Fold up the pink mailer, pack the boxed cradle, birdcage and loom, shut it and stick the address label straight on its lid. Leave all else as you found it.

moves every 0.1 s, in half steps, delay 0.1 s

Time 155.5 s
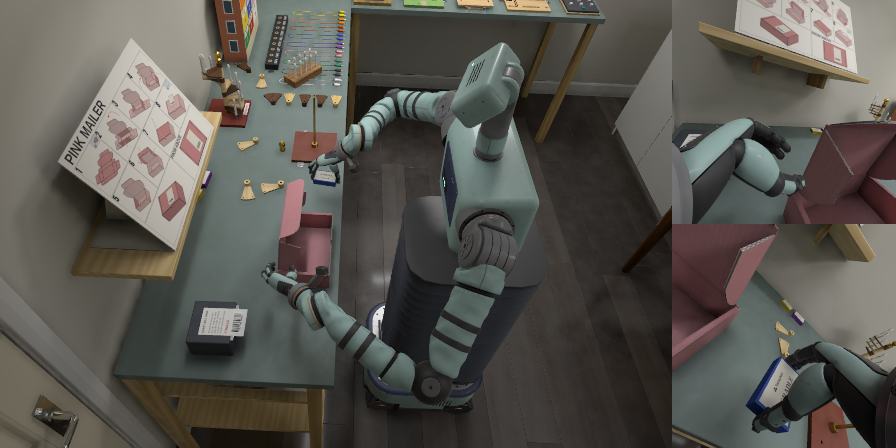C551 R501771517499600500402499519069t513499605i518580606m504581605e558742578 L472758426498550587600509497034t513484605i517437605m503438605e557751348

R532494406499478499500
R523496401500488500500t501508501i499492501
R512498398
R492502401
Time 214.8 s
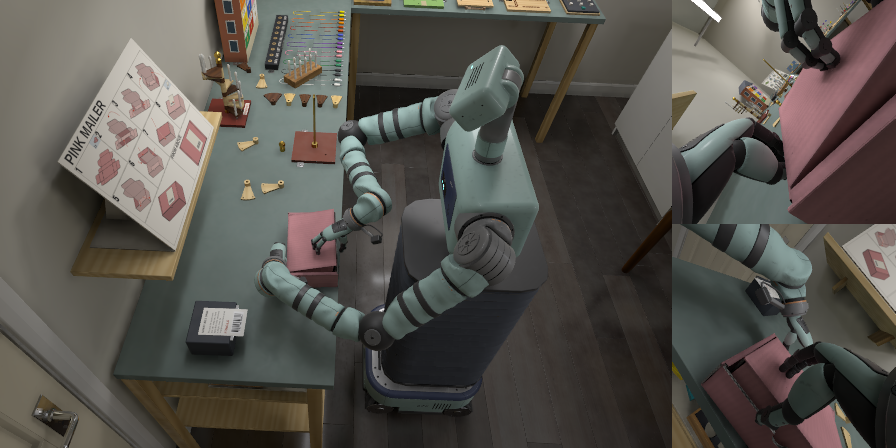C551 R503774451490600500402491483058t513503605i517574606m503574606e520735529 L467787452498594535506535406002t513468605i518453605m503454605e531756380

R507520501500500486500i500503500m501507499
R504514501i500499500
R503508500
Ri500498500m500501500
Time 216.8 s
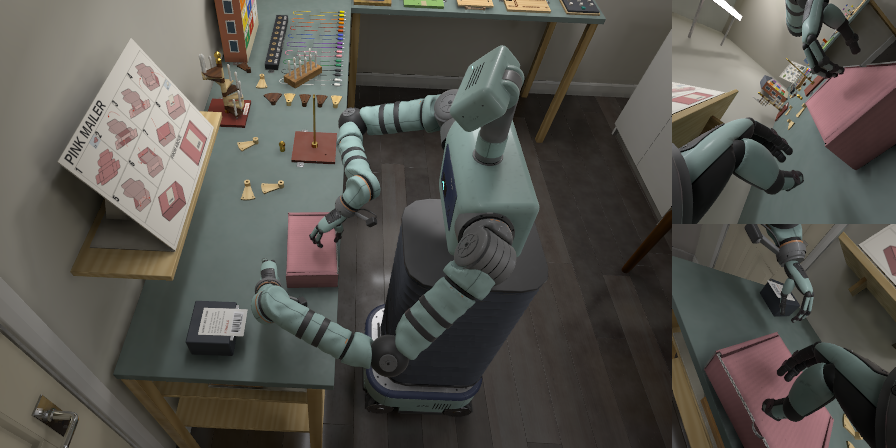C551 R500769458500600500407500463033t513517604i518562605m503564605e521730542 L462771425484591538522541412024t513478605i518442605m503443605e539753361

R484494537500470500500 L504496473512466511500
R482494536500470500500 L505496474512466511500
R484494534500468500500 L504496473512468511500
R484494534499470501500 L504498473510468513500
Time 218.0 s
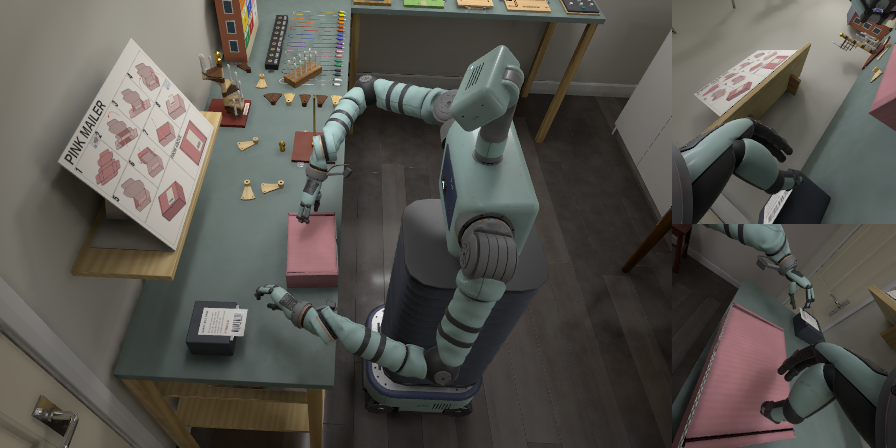C551 R488767479500600499451499413040t513513604i518565605m503566605e532721565 L462770407437573527560568458024t513478605i518442605m503443605e569773366

R482496533501470501500 L502498474510466513500
R482494533501470501500 L502498474512466511500e527524573
R485494530499472501500 L501496476510466510500e523518566
R488494524499476501500 L501496476509466511500e517514566
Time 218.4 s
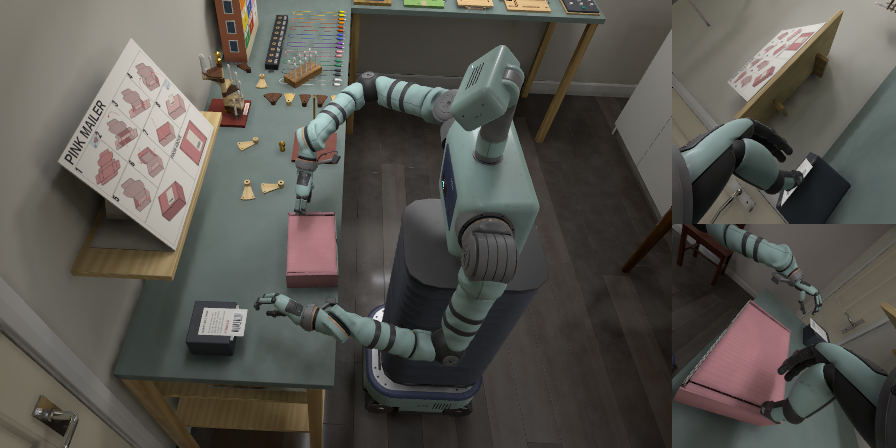C551 R484767488500600498475498403040t513513604i518565605m503566605e534720567 L461769400425564514562576482024t513478605i518442605m503443605e578780384

R490496519500482500500 L502498477509470511500
R496496513500488500500 L502498483506476508500
R499496507501494501500 L501498490504484504500
hold
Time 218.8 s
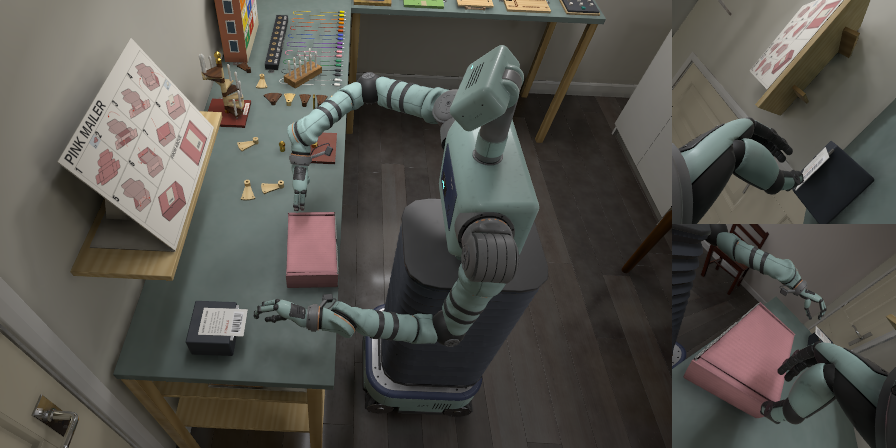C551 R482766491500600498485498401040t513513604i518565605m503566605e533720567 L461769396420559503559580497024t513478605i518442605m503443605e580782395

hold
hold
hold
L501496499
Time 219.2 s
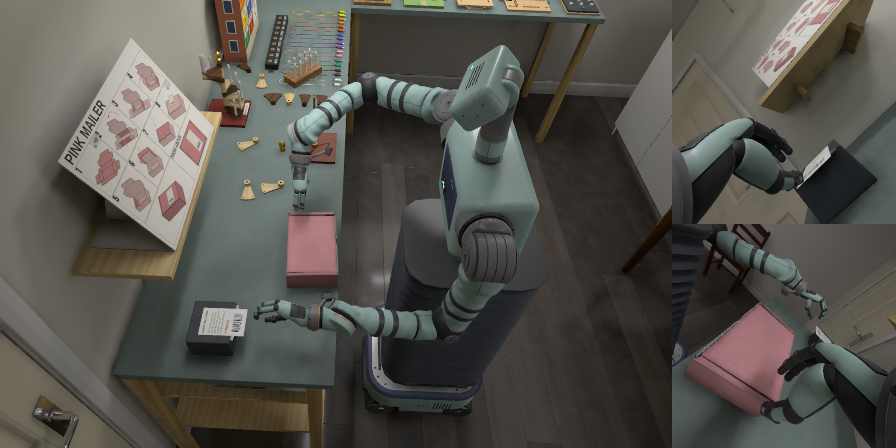C551 R482766491499600499485498401040t513513604i518565605m503566605e533720567 L461769396419559502559581498024t513478605i518442605m503443605e580782398

L501494499
hold
hold
hold
L494506500500498506500
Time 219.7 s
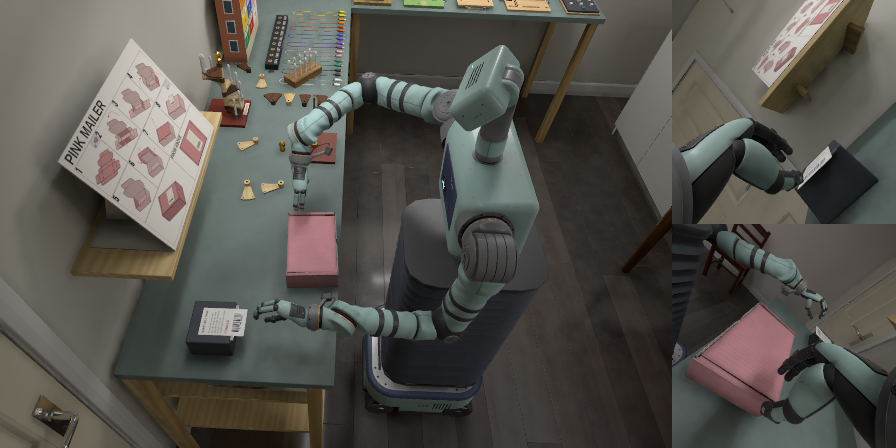C551 R482766491499600498485498401040t513513604i518565605m503566605e533720567 L461769396419559502559581498024t513478605i518442605m503443605e580782398

L483518500500498511500
L470530502500500514500
R501498499 L463536501500500517500
L462530499500500514500
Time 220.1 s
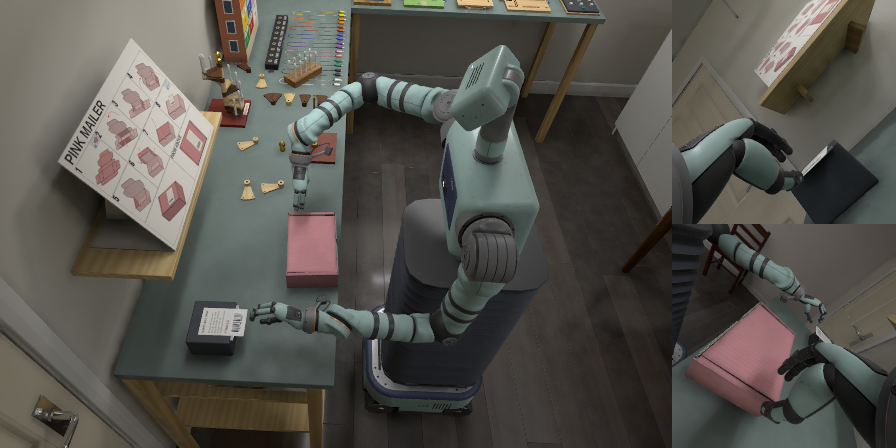C551 R482766491499600498485498401040t513513604i518565605m503566605e533720567 L457773397415553502553585499024t513478605i518442605m503443605e578781395

L465516499500500508500
L475504501
L486498500
L494496500
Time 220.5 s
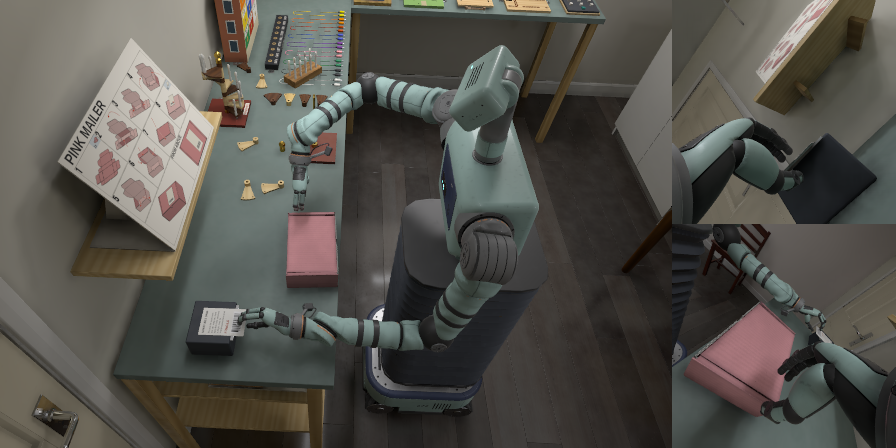C551 R482766491499600499485498401040t513513604i518565605m503566605e533720567 L448778397412547502547588499024t513479605i518442605m503443605e571780391

hold
hold
L501498499t500496500i500503500m500503500
Lt500494500i500506500m500505500
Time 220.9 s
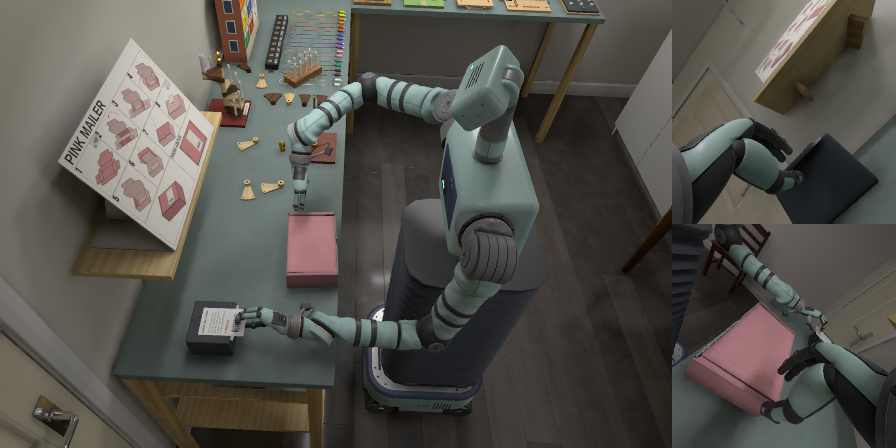C551 R482766491499600499485498401040t513513604i518565605m503566605e533720567 L448778397412547502547588499023t513478605i518443605m503443605e570780391

Lt500494500m500505500
Lt500495500i500506500m500505500
Lt500495500i500506500m500505500
Lt500495500i500506500m500505500
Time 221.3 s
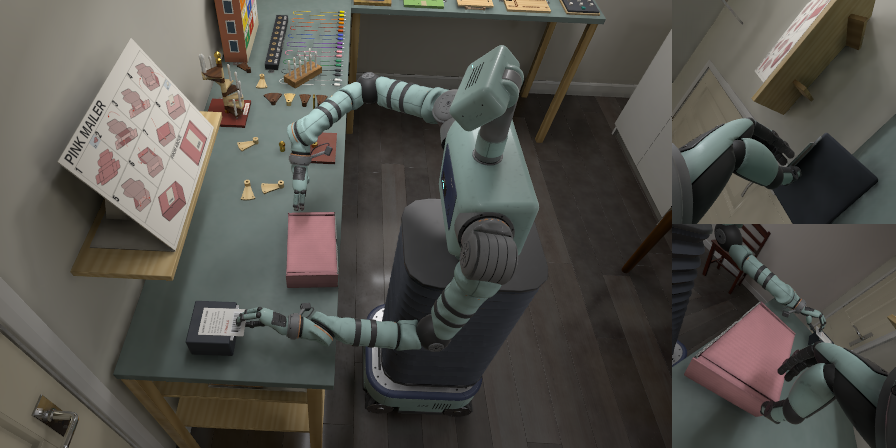C551 R482766491499600499485498401040t513513604i518565605m503566605e533720567 L448778397412547502547588499011t513472605i518449606m503449605e570780391

Lt500495500i500506500m500506500
Lt500495500i500506500m500506500
Lt500495500i500502500m500506500
Lt500495498i499505498m500501499
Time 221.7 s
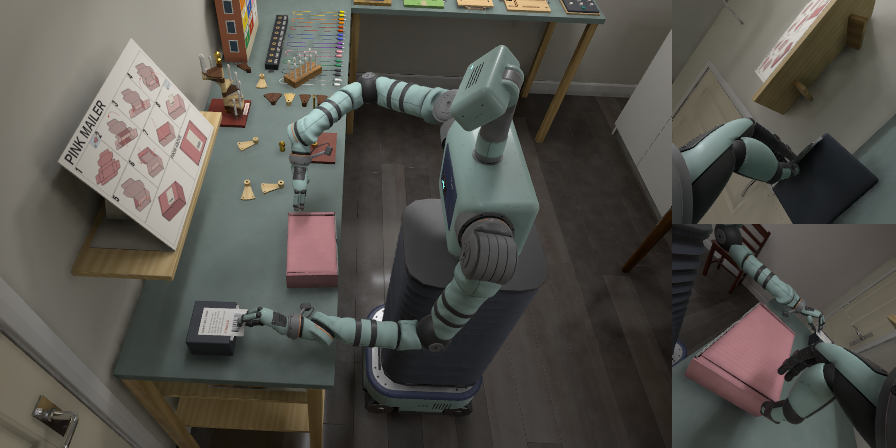C551 R482766491499600499485498401040t513513604i518565605m503566605e533720567 L448778397412547502547588499002t513468605i518454606m503454606e570780391

Lt501489495i499508496m501503497
Lt502485493i499510495m501504496
Lt502487495
Lt501489496
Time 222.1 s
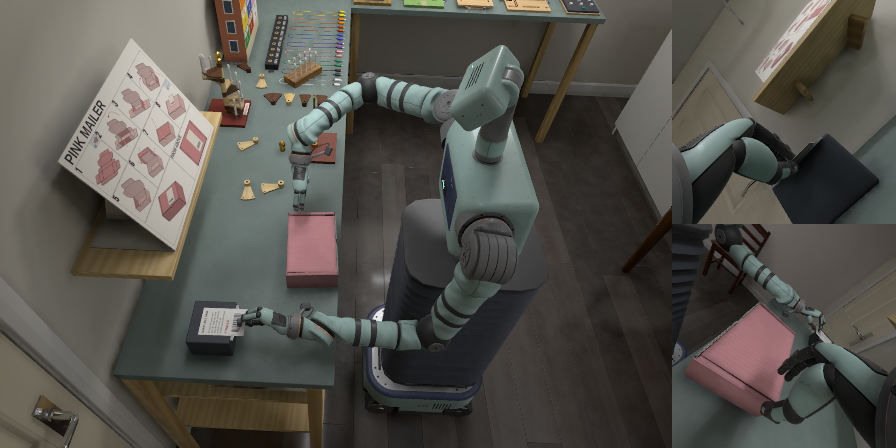C551 R482766491499600498485498401040t513513604i518565605m503566605e533720567 L448778397412547502547588499000t513465604i518455605m504454605e570780391

Lm500505498
hold
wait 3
Le498498493
hold
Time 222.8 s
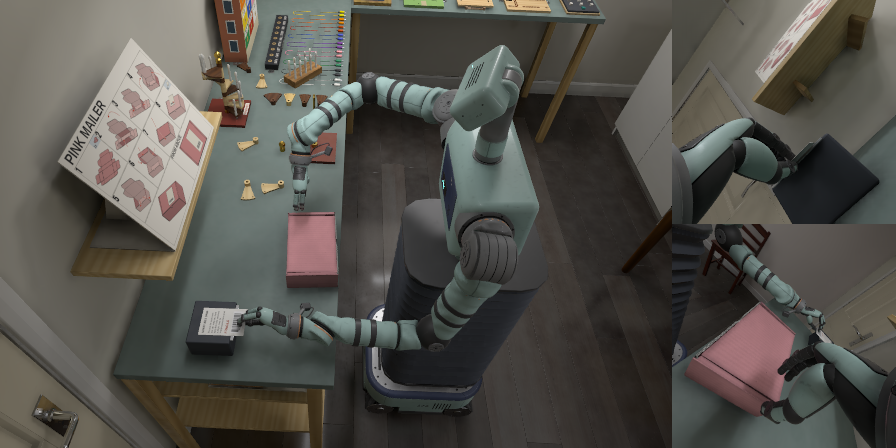C551 R482766491499600498485498401040t513513604i518565605m503566605e533720567 L448778397412547502547588499000t513465604i518455605m503454605e570780391

Le498498487
hold
Le497496477
L503498500500500500500e495492459
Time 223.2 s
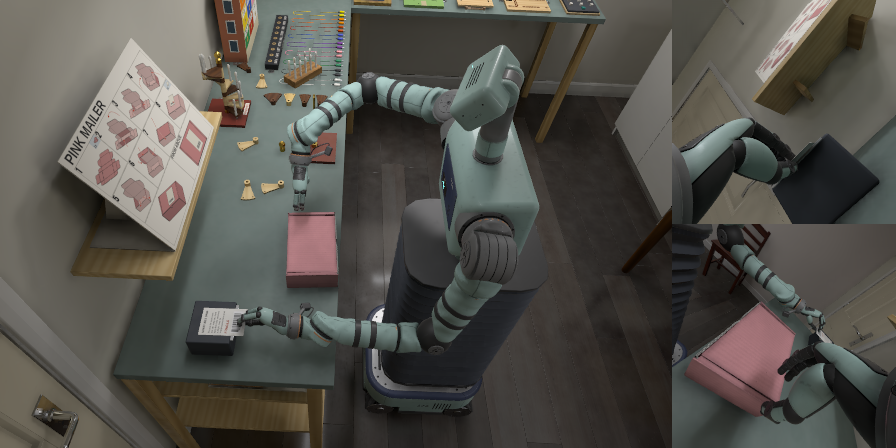C551 R482766491499600498485498401040t513513604i518565605m503566605e533720567 L448777397412547502547588499000t513465604i517455605m503454605e570779387

Le492486445
Le486478428
Le476466416
Le467456413
